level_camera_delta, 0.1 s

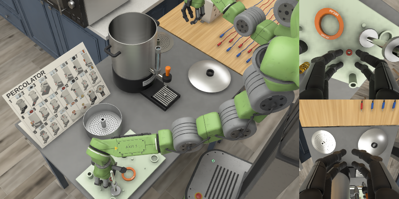R 217 986 1215, 0 100 0, 75 0 -67, 12, tips 19 -14 146, 18 14 147, -18 14 147, -18 -14 146. L -166 1226 497, 0 100 0, -29 0 -96, 30, tips 19 23 147, 18 -23 146, -18 -23 147, -18 23 147. Base. Camera 1256, 1 81 59, 100 -1 0

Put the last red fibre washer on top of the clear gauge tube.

R500500500t500500500i500500500m500500500 L500500500500500500494t500495500i500503500m500504500r500495500 B500500500
